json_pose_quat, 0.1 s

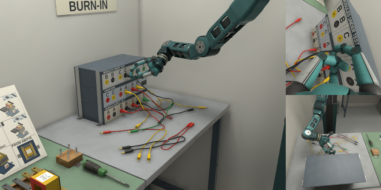R 635 14 1057, 63 66 -41, 78 -54 33, 17, tips 0 30 106, 9 5 149, -9 5 149. Base. Camera -183 1079 1441, 55 -77 -34, -82 -58 -1
{"arm": {"position": [0.635, 0.014, 1.057], "rotation": [0.115, -0.699, -0.468, -0.529], "gripper": 0.017, "thumb": [0.000, 0.030, 0.106], "index": [0.009, 0.005, 0.149], "middle": [-0.009, 0.005, 0.149]}, "base": [0.000, 0.000, 0.000]}

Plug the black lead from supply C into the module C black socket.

{"arm": {"position": [0.650, 0.014, 1.059], "rotation": [0.111, -0.698, -0.467, -0.532], "gripper": 0.021, "index": [-0.011, -0.006, 0.134], "middle": [0.012, -0.007, 0.134]}}
